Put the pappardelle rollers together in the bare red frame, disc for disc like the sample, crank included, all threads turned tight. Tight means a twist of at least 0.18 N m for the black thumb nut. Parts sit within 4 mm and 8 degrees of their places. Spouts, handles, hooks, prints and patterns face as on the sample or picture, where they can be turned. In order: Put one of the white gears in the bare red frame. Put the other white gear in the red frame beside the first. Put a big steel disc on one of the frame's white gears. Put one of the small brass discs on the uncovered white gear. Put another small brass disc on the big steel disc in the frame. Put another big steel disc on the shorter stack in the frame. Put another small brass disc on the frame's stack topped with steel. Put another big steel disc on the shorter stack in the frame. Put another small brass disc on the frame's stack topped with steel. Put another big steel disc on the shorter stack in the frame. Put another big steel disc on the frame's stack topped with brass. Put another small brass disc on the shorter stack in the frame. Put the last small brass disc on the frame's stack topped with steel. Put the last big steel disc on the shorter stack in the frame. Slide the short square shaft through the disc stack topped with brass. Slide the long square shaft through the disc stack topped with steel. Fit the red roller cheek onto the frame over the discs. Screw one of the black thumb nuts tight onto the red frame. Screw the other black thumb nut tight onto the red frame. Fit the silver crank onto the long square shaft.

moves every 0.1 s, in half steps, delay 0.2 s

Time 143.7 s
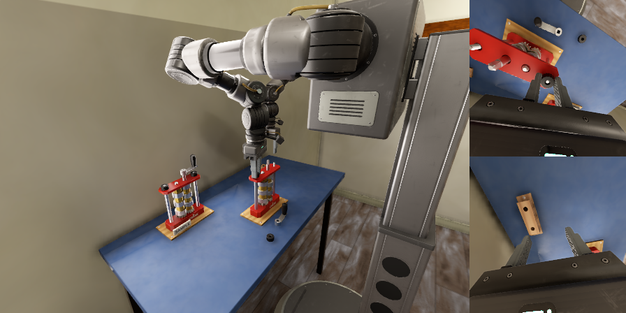C521 R540600521500600499575500434068e583493545 L515591434500600500446500416026e466491417

hold
hold
hold
L499500499500500500510
hold
hold
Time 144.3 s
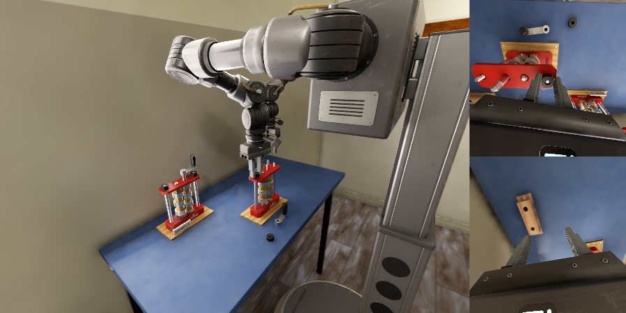C521 R540600521500600499575500434068e583493545 L515591434500600500421500439026e466491418

hold
L500500500500474500500
L500500500500428500500e500498500
L500500500500390500500
L500500500500378500500
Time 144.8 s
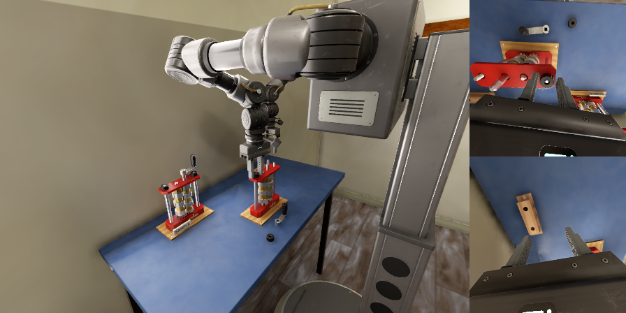C521 R540600521500600499575500434068e583493545 L515591434500600500424500435036e466491417

L500500500500376500500
L500500500500374500500e501504499
L500500500500374500500
L501498501500376500500
L500498500500374500500
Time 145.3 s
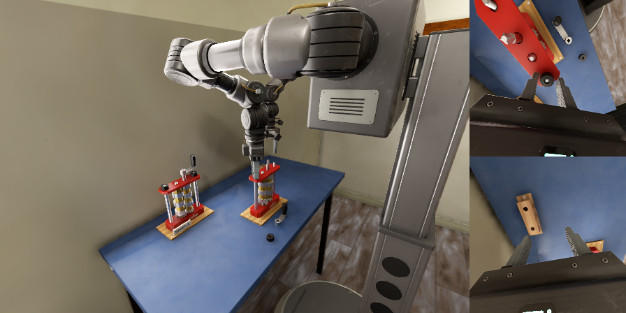C521 R540600521500600499575500434068e583493545 L515591434500600500515500401036e465492417

L501500499500374500500e503504500
L500500497499374501500
L500500500499374501500
L501500501500374500500
L501500501500374500500e497504497
